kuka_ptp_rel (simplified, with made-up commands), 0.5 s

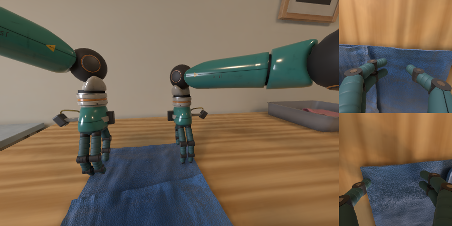R joints 81 33 -64 66 -102 90 48, 543 -108 25, -10 -1 -100, -100 0 10, 96, tips 0 -58 145, 12 56 147, -12 56 147. L joints 99 46 -96 88 -78 71 59, 478 122 49, -12 1 -99, 99 0 -12, 37, tips 0 30 145, 12 -24 147, -12 -23 147. Torso joints 467. Base. Head -9 17. Camera 200 -14 262, 94 -14 -30, -15 -99 0

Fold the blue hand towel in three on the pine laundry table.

R: PTP_REL {A1 0.03, A2 0.04, A3 0.02, A4 0.05, A5 0.00, A6 0.02, A7 0.02}
R: GRIP(97.3)
R: SET_thumb({thumb_x 0.0, thumb_y 0.5, thumb_z 1.1})
L: PTP_REL {A1 1.29, A2 3.52, A3 -2.25, A4 11.62, A5 -2.34, A6 -3.12, A7 8.06}
L: GRIP(25.6)
L: SET_thumb({thumb_x 0.0, thumb_y -4.9, thumb_z -1.4})
L: SET_index({index_x 0.0, index_y 3.6, index_z -1.4})
L: SET_middle({middle_x 0.0, middle_y 5.2, middle_z -1.4})
